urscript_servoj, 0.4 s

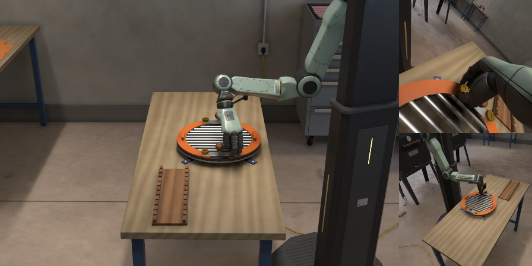R joints -76 13 84 37 -101 -92, 72 453 67, 0 0 -100, -99 11 0, 20, tips 20 38 148, 31 77 150, 8 77 150, -13 49 78. Torso joints 803. Base. Camera -1755 1202 1140, 85 -28 -45, -32 -95 0
servoj([-1.3207, 0.2324, 1.4661, 0.6527, -1.7570, -1.6085])
rq_move(211)
set_thumb([0.020, 0.038, 0.148])
set_index([0.031, 0.077, 0.150])
set_middle([0.008, 0.077, 0.150])
set_ring([-0.013, 0.049, 0.078])
set_torso([0.803])
set_base([0.000, 0.000, 0.0000])

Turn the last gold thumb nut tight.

servoj([-1.3135, 0.1958, 1.5180, 0.6531, -1.7025, -1.5082])
rq_move(248)
set_thumb([0.022, 0.063, 0.138])
set_index([0.029, 0.062, 0.145])
set_middle([0.007, 0.062, 0.144])
set_ring([-0.013, 0.049, 0.072])
